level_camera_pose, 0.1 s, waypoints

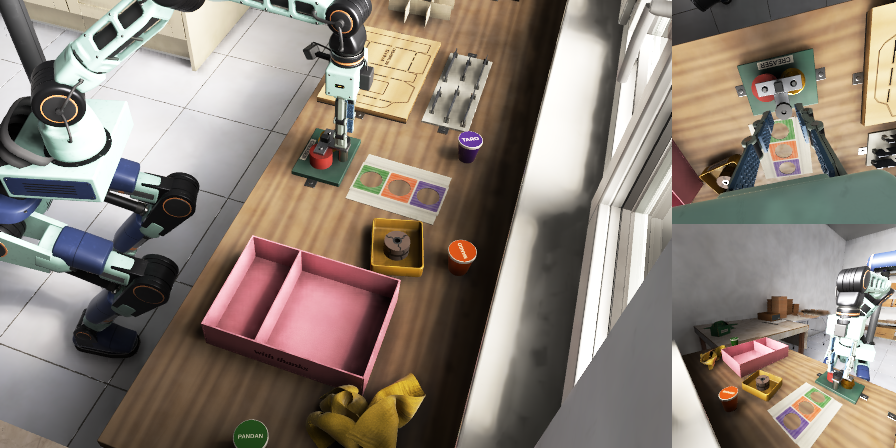R 35 918 1035, 0 100 0, 29 0 96, 40. Base. Camera 1732, 1 76 65, 100 -2 0
R509729509500600500529500596040 B500500500

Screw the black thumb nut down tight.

R508719509506600499523499597070
